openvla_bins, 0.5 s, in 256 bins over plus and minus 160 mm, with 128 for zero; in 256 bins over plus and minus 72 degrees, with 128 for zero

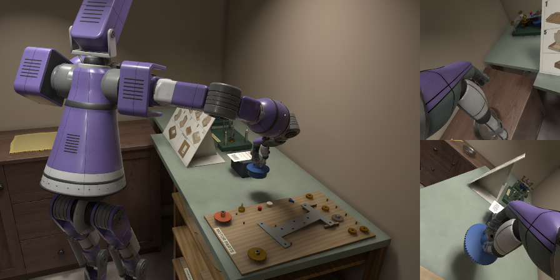R 186 89 1297, -6 91 42, -44 -40 80, 12, tips 15 35 124, 24 63 125, 6 60 125, -10 44 55. L -453 -233 1713, -4 92 39, -25 37 -89, 96, tips 15 12 123, 21 -106 124, 4 -106 125, -13 -107 122. Base. Camera 725, 4 -92 -39

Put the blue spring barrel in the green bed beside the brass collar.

163 70 219 127 151 138 0 128 128 128 128 128 128 128 128 128 128 128 128 128 128 128 128 128 128 255 128 128 128 128 128 128 128 128 128 128 128 128 128 128 128
